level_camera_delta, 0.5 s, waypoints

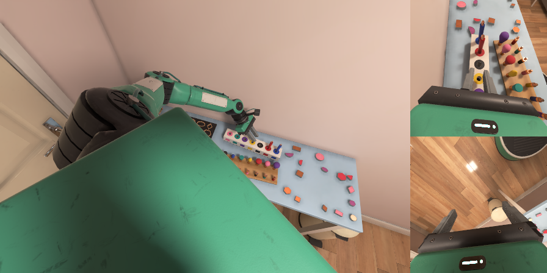R 623 608 -293, 0 100 0, -62 0 79, 110. L 256 780 498, 60 72 -35, -52 2 -85, 22. Base. Head 52 57. Camera 863, 0 84 54, 100 0 0

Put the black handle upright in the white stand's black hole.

R500500500 L331488572528485534500 B500500500
